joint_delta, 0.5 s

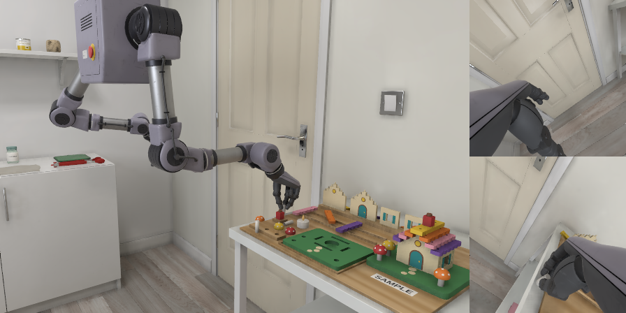R joints -3 1 94 1 -55 1, 469 -277 836, 0 0 -100, 100 -1 0, 4, tips 15 36 124, 21 55 125, 5 55 125, -11 40 60, -27 38 54. L joints -32 33 119 15 -48 21, 329 387 892, 0 1 -100, -100 0 0, 96, tips 15 12 123, 26 -105 124, 5 -106 125, -16 -106 122, -40 -102 103. Torso joints 575. Base. Camera -386 -1149 1237, 58 79 -18, 81 -59 1

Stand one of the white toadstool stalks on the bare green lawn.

R483529561524456507496t501511497i500494498m500495498r500502496l500502497 L500498500500500499500 B500500500
